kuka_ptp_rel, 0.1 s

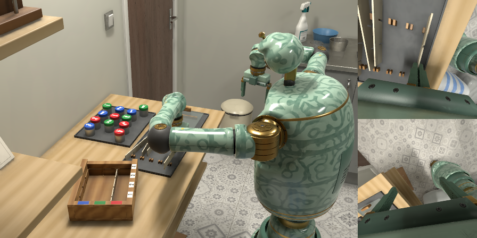R joints 133 86 -113 135 -121 118 -76, 341 -353 990, 0 0 -100, -100 8 0, 110. L joints 96 29 -92 100 119 -105 26, 492 102 902, 0 -1 -100, -98 -21 0, 2. Torso joints 270. Base. Camera -265 1297 1820, 46 -75 -48, -85 -53 1

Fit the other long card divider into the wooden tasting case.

R: PTP_REL {A1 -0.01, A2 -0.06, A3 0.00, A4 0.00, A5 0.02, A6 -0.02, A7 0.06}
L: PTP_REL {A1 2.33, A2 0.81, A3 0.29, A4 0.20, A5 2.97, A6 -1.46, A7 0.05}
L: GRIP(0.0)
